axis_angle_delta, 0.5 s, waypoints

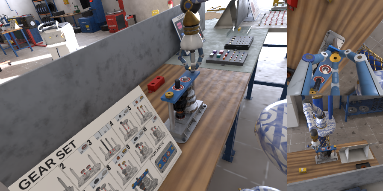R 505 -120 214, 0 0 -100, -100 4 0, 24, tips 0 -20 146, 17 10 146, -17 10 147. Base. Camera 230 541 555, 56 -63 -54, -81 -57 -17

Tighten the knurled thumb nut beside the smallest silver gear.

position: 0.0 0.0 0.1; rotation: 0.00 0.00 -1.00 49.7; gripper: 0.9; thumb: 0.0 1.4 -0.7; index: -2.1 -1.1 -1.1; middle: 2.1 -1.2 -1.2
